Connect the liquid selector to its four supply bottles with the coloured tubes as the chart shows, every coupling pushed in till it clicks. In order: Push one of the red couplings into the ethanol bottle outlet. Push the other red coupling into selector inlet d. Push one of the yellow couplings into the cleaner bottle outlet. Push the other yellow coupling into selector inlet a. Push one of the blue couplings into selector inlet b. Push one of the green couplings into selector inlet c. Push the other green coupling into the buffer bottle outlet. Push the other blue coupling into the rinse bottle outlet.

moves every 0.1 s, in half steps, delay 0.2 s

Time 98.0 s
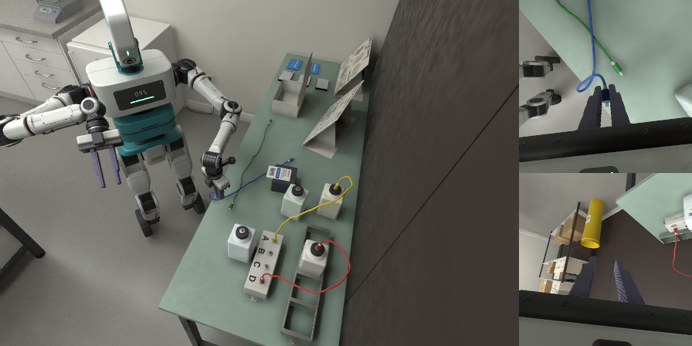C549 R390705404531554422593500536036e298684440 L470786454508599512570503429015e476718520

L492542482
L496534489
L499518494
L498506497
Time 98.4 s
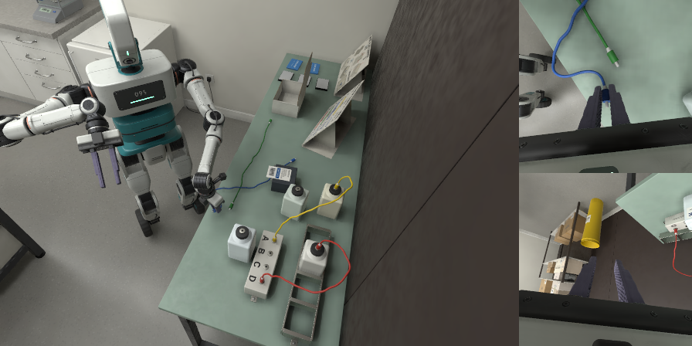C549 R390705404531554422593500536036e298684440 L467799447515597517576500434015e460722509

L499502498
hold
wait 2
L501494495497498499500
L502486487495498499500
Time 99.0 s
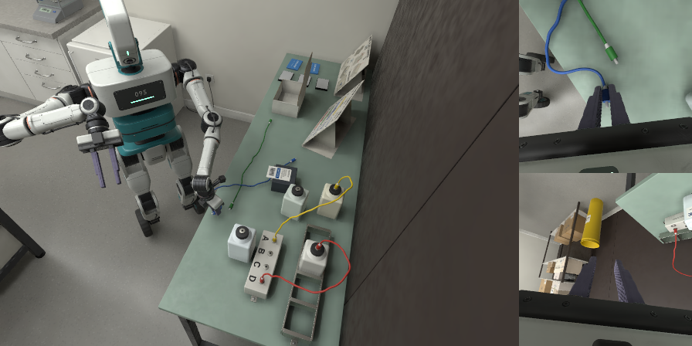C549 R390705404531554422593499536036e298684440 L466801446515597517575500434015e458723508

L501478477490496499500
L503472468486492499500
L504472463482492497500
L505476460479492496500
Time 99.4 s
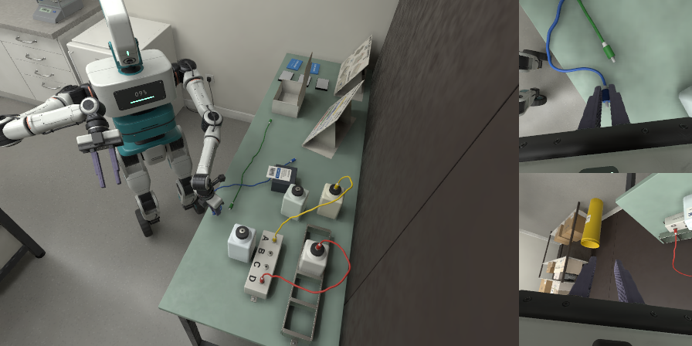C549 R390705404531554422593500536036e298684440 L466799443515598513577497436015e459721508

L503484457479490496500
L504492454479488496500
L504502454478490494500
L505510456478490494500
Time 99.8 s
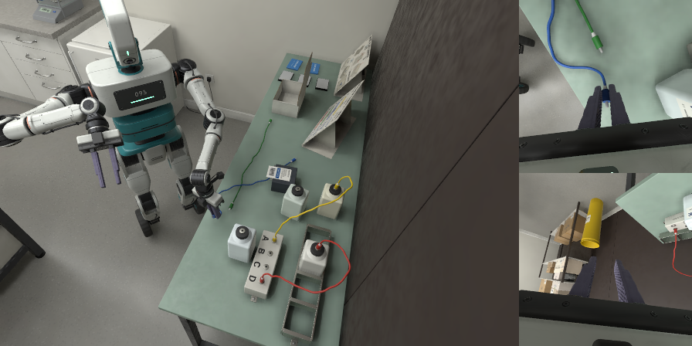C549 R390705404531554422593500536036e298684440 L468793435518598501581486443015e461719509

L503516461481492495500
L504520466484492496500
L503522473488494495500
L503520480491496496500
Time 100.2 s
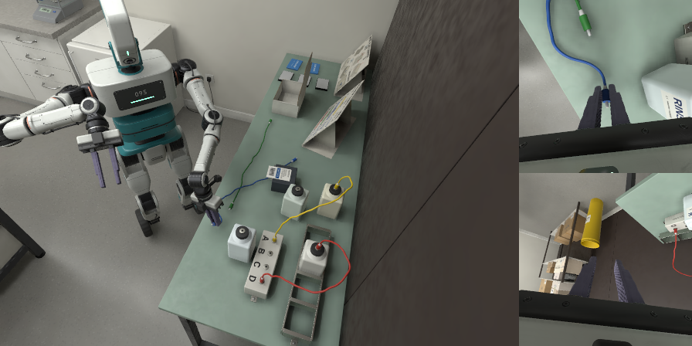C549 R390705404531554422593500536036e298684440 L468795425522597487584475452015e459720508

L500512488
hold
L499502498497500499500
hold
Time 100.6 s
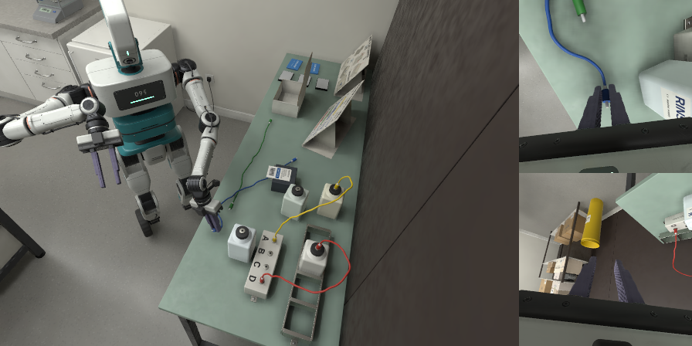C549 R390705404531554422593499536036e298684440 L469799421525595482585469457015e456722507

hold
L503500501
hold
L500500500501500502521
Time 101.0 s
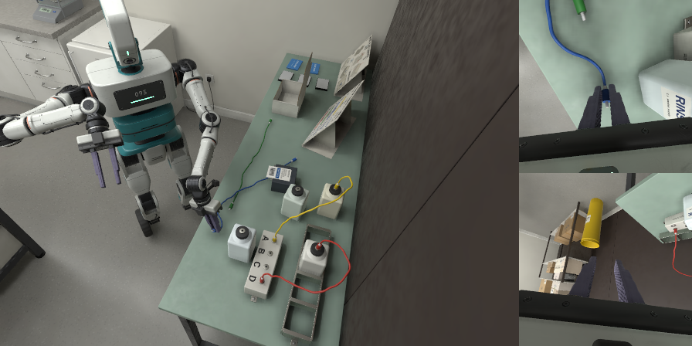C549 R390705404531554422593500536036e298684440 L469799421526595481585468457015e457723508

hold
hold
hold
hold
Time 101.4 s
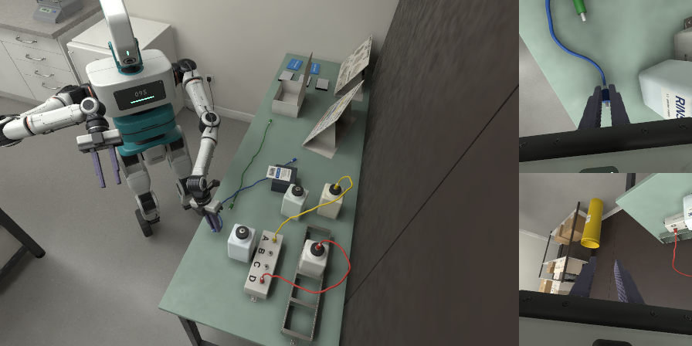C549 R390705404531554422593499536036e298684440 L469799421525595482585469457015e456722507

hold
hold
hold
hold
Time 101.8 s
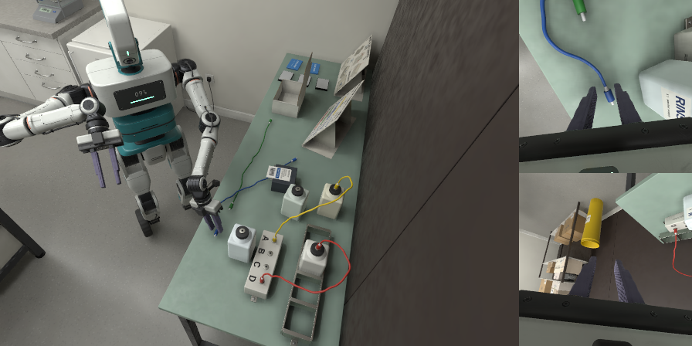C549 R390705404531554422593500536036e298684440 L469799421525595482585469457036e456722507

hold
L502482496499502498500
L507448492501506497500
L513428483501520495500
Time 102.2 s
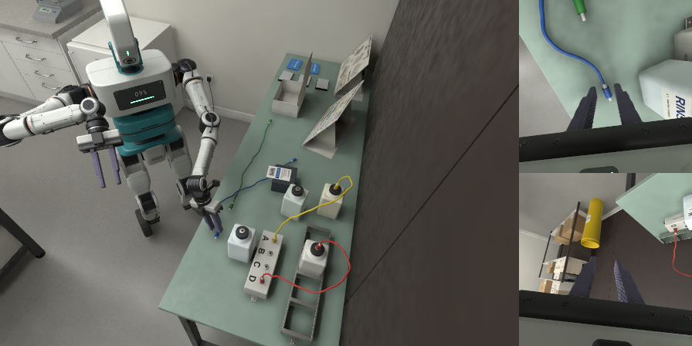C549 R390705404531554422593499536036e298684440 L469799421525595481585469457036e456722507

L519430473500538488500
L524442470501548486500
L527452471500552484500
L527456478497552483500
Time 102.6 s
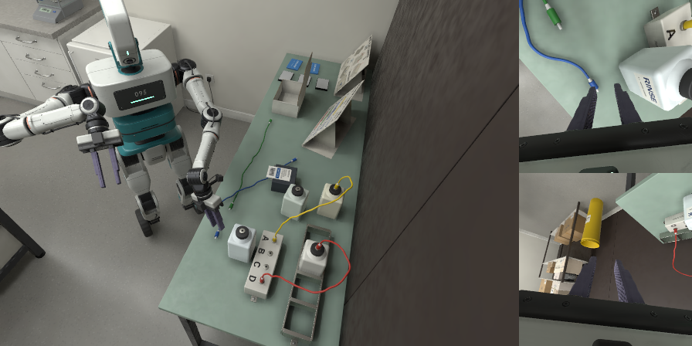C549 R390705404531554422593499536036e298684440 L472784416527593476572464441036e459716507

L524454489497552483500
L516454500499552482500
L507454512498550480500
L502458520498550480500
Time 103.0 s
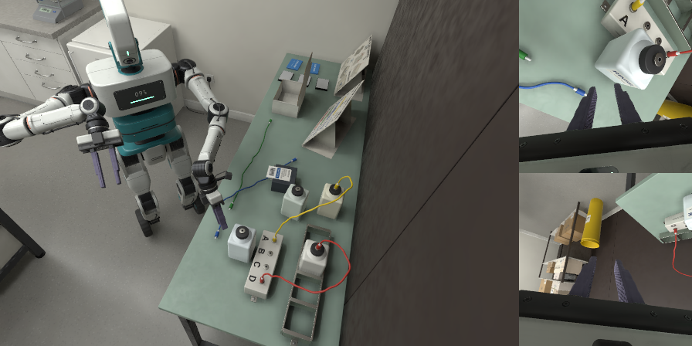C549 R390705404531554422593499536036e298684440 L478774413527590465539456419036e466712510

L499460526497550479500
L495462531496548477500
L492462534498548476500
L489462536499546473500
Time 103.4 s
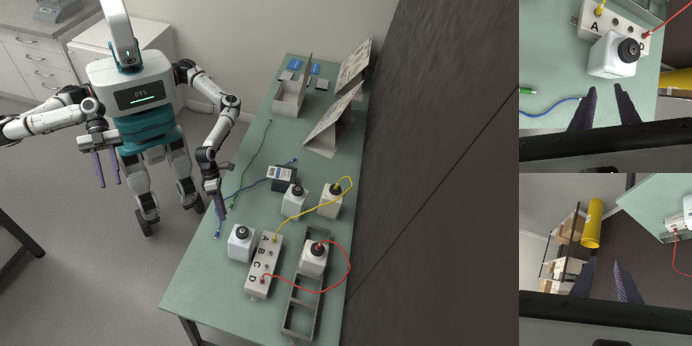C549 R390705404531554422593499536036e298684440 L478765417526584453498452413036e478709520

L488458539497544470500
L486454545495542466500
L486450552496536461500
L483442558499528457500e522462538
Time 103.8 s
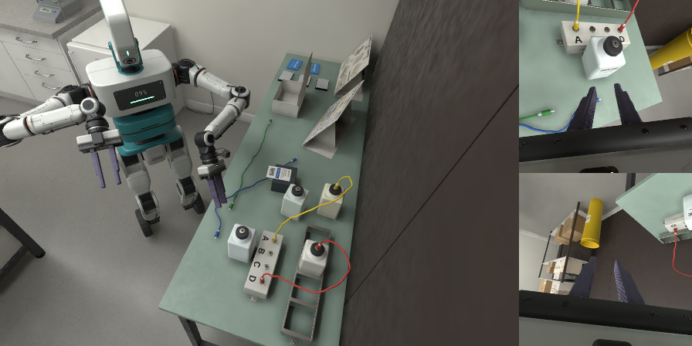C549 R390705404531554422593499536036e298684440 L476757425526578443462454420036e488705532

Re500500500 L481430564500518452500e509452520
L487420570504506450500e499446505
L501416575506496450500e492446498
L515438567508490458500e489452493
